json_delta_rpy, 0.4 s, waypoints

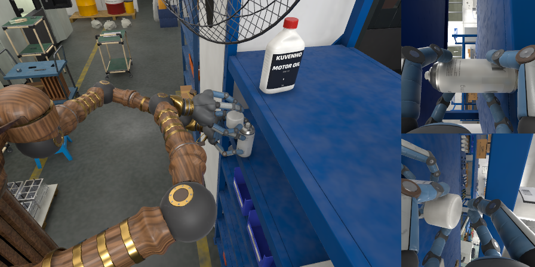R 743 313 235, 96 12 -26, 27 -68 68, 51, tips 0 -58 179, 12 0 180, 0 12 180, -59 0 179. L 789 324 79, 81 -58 0, -41 -58 -71, 91, tips 0 57 178, 54 3 178, -2 -54 178, -54 -1 178. Camera 506 -382 746, 11 75 -65, 99 -15 -1

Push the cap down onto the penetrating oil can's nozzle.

{"right": {"position": {"x": 21.9, "y": 4.1, "z": -0.8}, "rotation": {"roll": -0.3, "pitch": 0.1, "yaw": -0.3}, "grip": 0.18, "thumb": {"thumb_x": 0.0, "thumb_y": 6.2, "thumb_z": -1.0}, "index": {"index_x": -9.7, "index_y": 0.0, "index_z": -5.7}, "middle": {"middle_x": 0.0, "middle_y": -9.7, "middle_z": -5.7}, "ring": {"ring_x": 9.3, "ring_y": 0.0, "ring_z": -2.0}}, "left": {"position": {"x": -0.2, "y": -0.1, "z": -0.2}, "grip": 0.39, "thumb": {"thumb_x": 0.0, "thumb_y": -9.7, "thumb_z": -2.0}, "index": {"index_x": -12.0, "index_y": -9.0, "index_z": -3.0}, "middle": {"middle_x": 9.6, "middle_y": 11.1, "middle_z": -3.0}, "ring": {"ring_x": 12.8, "ring_y": 11.0, "ring_z": -3.9}}}
